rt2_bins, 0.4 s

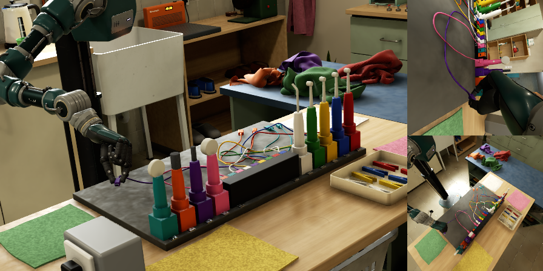R 415 -574 94, 25 -52 -82, 92 39 4, 2, tips 14 34 125, 16 57 126, 6 45 62, -10 43 56, -22 42 50. Base. Camera 1259 -1778 710, -42 84 -34, 91 42 -8

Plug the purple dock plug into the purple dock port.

0 161 140 126 128 128 185 255 128 127 129 128 129 129 128 128 128 128 128 128 128 128 128 128 128 128
